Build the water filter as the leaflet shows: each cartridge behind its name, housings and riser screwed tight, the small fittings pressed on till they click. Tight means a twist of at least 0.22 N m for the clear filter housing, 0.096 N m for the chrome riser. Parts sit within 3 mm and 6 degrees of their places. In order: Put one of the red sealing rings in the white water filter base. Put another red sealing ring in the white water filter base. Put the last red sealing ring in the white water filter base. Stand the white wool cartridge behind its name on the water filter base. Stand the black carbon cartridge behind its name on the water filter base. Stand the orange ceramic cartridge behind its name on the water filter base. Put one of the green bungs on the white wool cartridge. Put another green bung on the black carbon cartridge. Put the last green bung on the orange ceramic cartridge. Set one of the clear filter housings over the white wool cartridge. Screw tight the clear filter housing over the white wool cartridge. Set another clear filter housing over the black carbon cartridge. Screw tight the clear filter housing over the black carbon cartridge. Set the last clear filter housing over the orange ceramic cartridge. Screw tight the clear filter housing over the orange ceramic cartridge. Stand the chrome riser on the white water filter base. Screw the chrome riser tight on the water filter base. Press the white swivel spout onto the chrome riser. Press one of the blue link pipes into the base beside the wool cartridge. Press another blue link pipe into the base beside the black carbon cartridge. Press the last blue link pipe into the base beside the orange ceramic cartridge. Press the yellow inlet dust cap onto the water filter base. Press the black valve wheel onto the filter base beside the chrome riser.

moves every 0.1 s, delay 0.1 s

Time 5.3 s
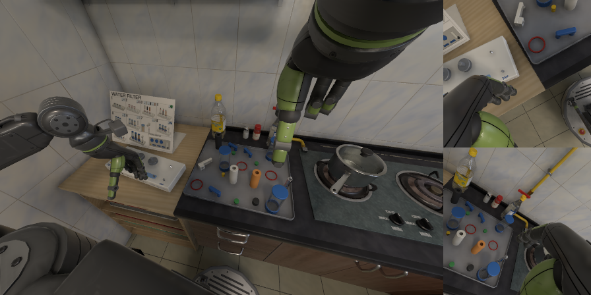C544 R523534293500600500535500594096t515488623i523606624m506606625r490540567l478539560e588493249 L432598308505584447483448416096t515512623i521394624m504394625r487393622l472396602e372554262 E521544

R501499499 L495548475496490502500e499495475
L496549476497490503500
L497550478497490503500
L498550479497490503500
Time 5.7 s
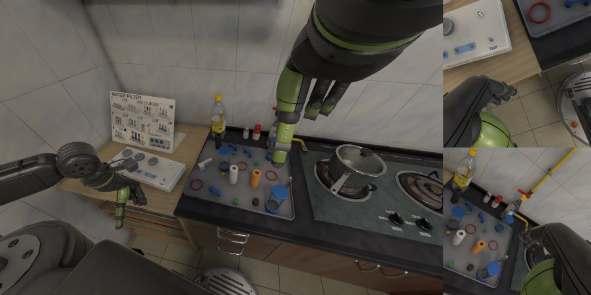C544 R523535293500600501535500594096t515488623i523606624m506606625r490540567l478539560e588493249 L430623296512581442500442419096t515512623i521394624m504394625r487393622l472396602e371551252 E521544

L499550479498491504500e500499510
L500550480498492504500e500506517
L500551481498493504500
L500551482498493505500e504506542
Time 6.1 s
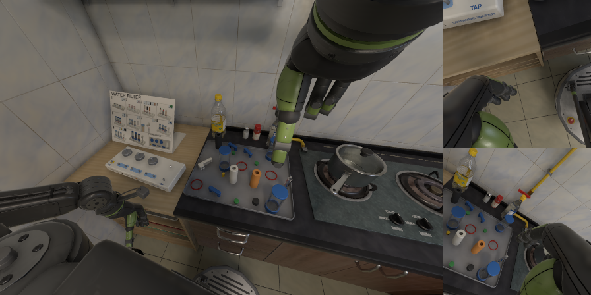C544 R523534293500600501535500594096t515488623i523606624m506606625r490540567l478539560e588493249 L430645288515579441513439422096t515512623i521394624m504394625r487393622l472396602e371552260 E521544

L502551481497494505500e509510554
L504552481497495505500e514519558
L504551482497495505500e519528554
L505551482497495505500e522536546
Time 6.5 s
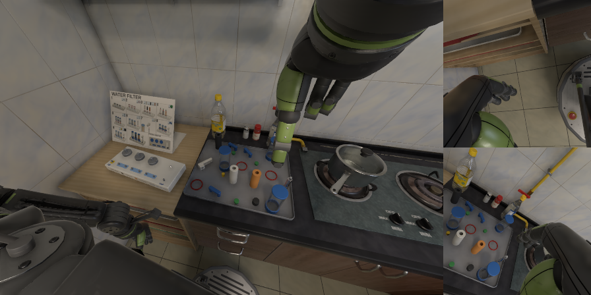C544 R523534293500600501535500594096t515488623i523606624m506606625r490540567l478539560e588493249 L430668279514577438524436427096t515512623i521394624m504394625r487393622l472396602e377559284 E521544

L506551482497496506500
L506552481496497506500
L506552483496498506500
L507551482496498505500
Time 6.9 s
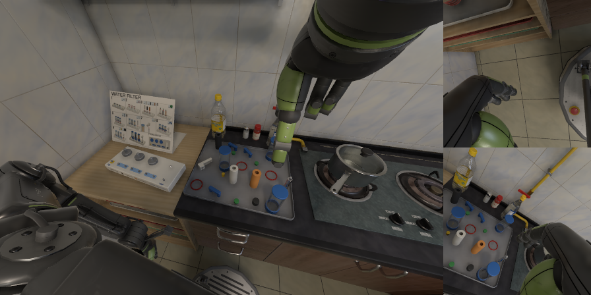C544 R523534293500600500535500594096t515488623i523606624m506606625r490540567l478539560e588493249 L432691272510574433532434432096t515512623i521394624m504394625r487393622l472396602e389579298 E521544

L508551482496499505500e535546513
L508551482496500506500e539546509
L508551483495501506500e540545503
L509552483495502506500e539545494
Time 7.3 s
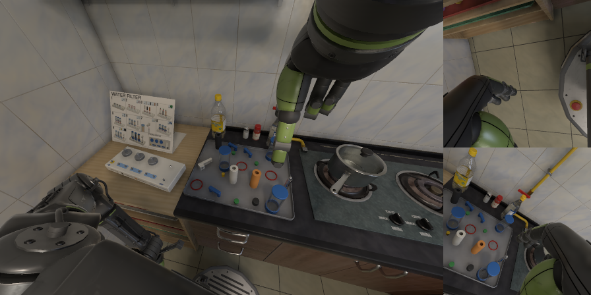C544 R523535293500600500535500594096t515488623i523606624m506606625r490540567l478539560e588493249 L435713264505569428538432437096t515512623i521394624m504394625r487393622l472396602e406599301 E521544

L509551483495502505500e537544485
L508549482495502505500e539542480
L508544485496503505500
L508536488497503504500
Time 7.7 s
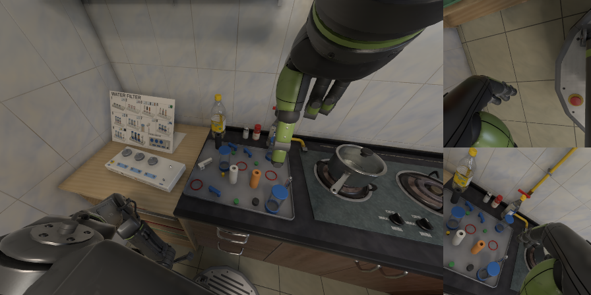C544 R523534293500600500535500594096t515488623i523606624m506606625r490540567l478539560e588493249 L438733258499563423540430442096t515512623i521394624m504394625r487393622l472396602e418613296 E521544

L504522494498502503500
L501509498
L500501500
hold
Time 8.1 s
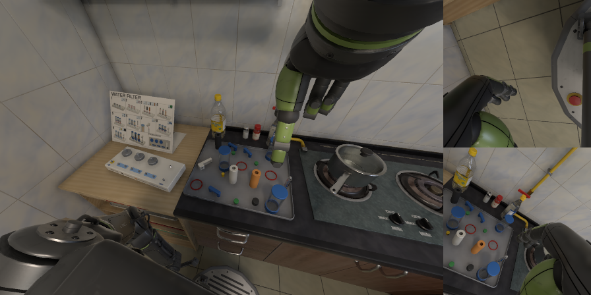C544 R523535293500600500535500594096t515488623i523606624m506606625r490540567l478539560e587493249 L439741255495561421541429443096t515512623i521394624m504394625r487393622l472396602e428622290 E521544

hold
hold
R501499498
R502498497 L500498500
hold
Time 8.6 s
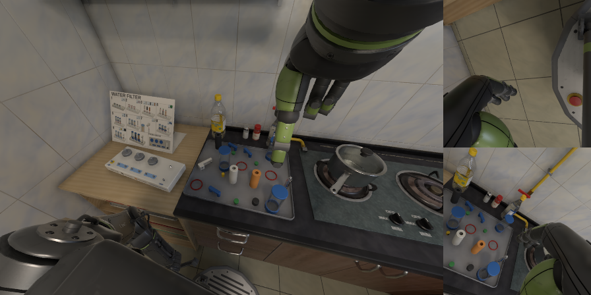C544 R523534293500600500535500594096t515488623i523606624m506606625r490540567l478539560e587493249 L439740255495561421541429443096t515512623i521394624m504394625r487393622l472396602e428622290 E521544

R501499498
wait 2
B500501501
B500506503
B501513508
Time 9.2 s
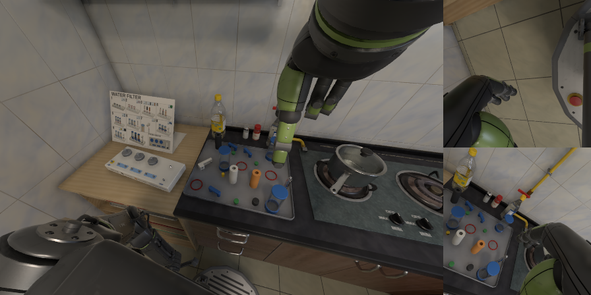C544 R523534293500600500535500594096t515488623i523606624m506606625r490540567l478539560e587493249 L439740255495561421541429443096t515512623i521394624m504394625r487393622l472396602e427622290 E521544

B502522514
B502531519
B503539523
B503545527
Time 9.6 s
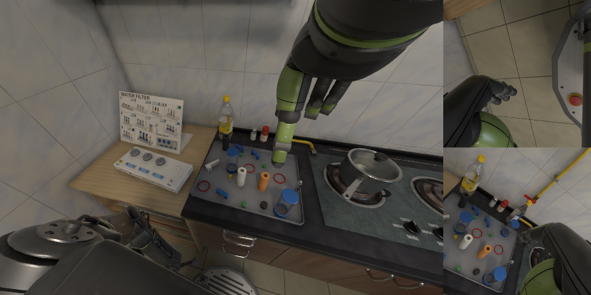C544 R522534293499600501535500594096t515488623i523606624m506606625r490540567l478539560e584493252 L438740256495561421542430442096t515512623i521394624m504394625r487393622l472396602e424622291 E521544

B503551531
B503555534
B503558536
B503561537
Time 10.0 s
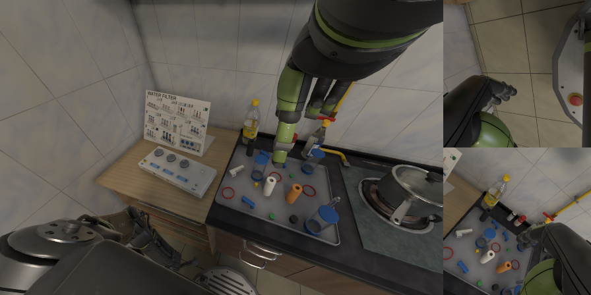C544 R523534293500600500535500594096t515488623i523606624m506606625r490540567l478539560e587493249 L439740255495561421542429443096t515512623i521394624m504394625r487393622l472396602e428622290 E521544

B503563537
B504562537
B504560537
B503557535
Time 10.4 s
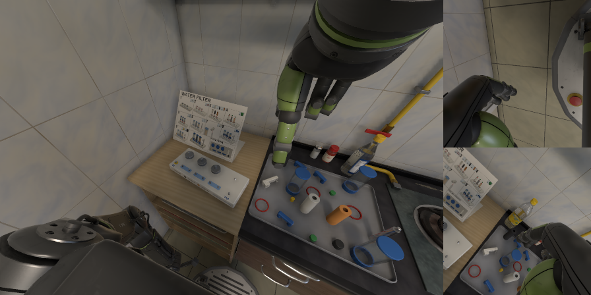C544 R523534292500600500535500594096t515488623i523606624m506606625r490540567l478539560e585493251 L439740255495561421541429443096t515512623i521394624m504394625r487393622l472396602e425622290 E521544

B503554533
B503548529
B502542526
B502535522
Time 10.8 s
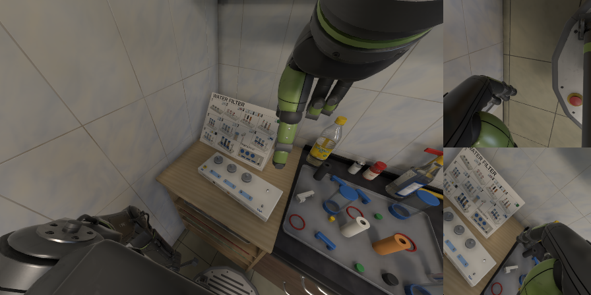C544 R523534292500600500535500594096t515488623i523606624m506606625r490540567l478539560e589493248 L440740255495561421541429443096t515512623i521394624m504394625r487393622l472396602e429622289 E521544

B502527517
B502519511
B501511506
hold
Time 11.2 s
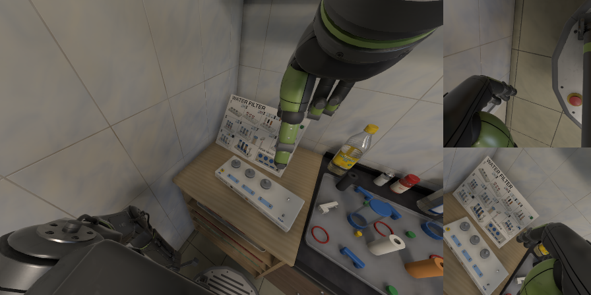C544 R524534292500600500535500594096t515488623i523606624m506606625r490540567l478539560e589493248 L440740255495561421541429443096t515512623i521394624m504394625r487393622l472396602e429622289 E521544

L501499499
hold
hold
hold
